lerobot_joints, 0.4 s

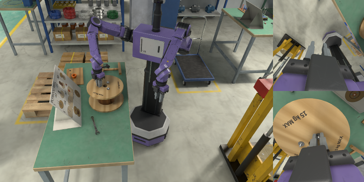R joints 129 43 37 99 -43 -76 75, 522 -267 1025, 0 0 -100, -28 -96 0, 13. L joints 144 -2 4 82 19 -72 -2, 573 212 1114, 0 0 -100, -44 -90 0, 28. Torso joints 827. Base. Camera 1499 407 1981, -71 -27 -66, -38 92 3
{"right_j1.pos": 129.1, "right_j2.pos": 42.9, "right_j3.pos": 36.9, "right_j4.pos": 99.1, "right_j5.pos": -42.7, "right_j6.pos": -75.8, "right_j7.pos": 74.6, "right_grip.pos": 13, "left_j1.pos": 143.6, "left_j2.pos": -1.8, "left_j3.pos": 3.7, "left_j4.pos": 82.4, "left_j5.pos": 18.8, "left_j6.pos": -71.8, "left_j7.pos": -1.5, "left_grip.pos": 30, "t1.pos": 827.3, "forward.pos": 0.0, "left.pos": 0.0, "turn_left.pos": 0.0}

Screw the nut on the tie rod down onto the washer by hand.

{"right_j1.pos": 136.4, "right_j2.pos": 33.3, "right_j3.pos": 24.4, "right_j4.pos": 99.2, "right_j5.pos": -33.3, "right_j6.pos": -66.0, "right_j7.pos": 128.0, "right_grip.pos": 10, "left_j1.pos": 143.7, "left_j2.pos": -1.7, "left_j3.pos": 3.7, "left_j4.pos": 82.5, "left_j5.pos": 18.8, "left_j6.pos": -71.8, "left_j7.pos": -1.6, "left_grip.pos": 30, "t1.pos": 827.2, "forward.pos": 0.0, "left.pos": 0.0, "turn_left.pos": 0.0}
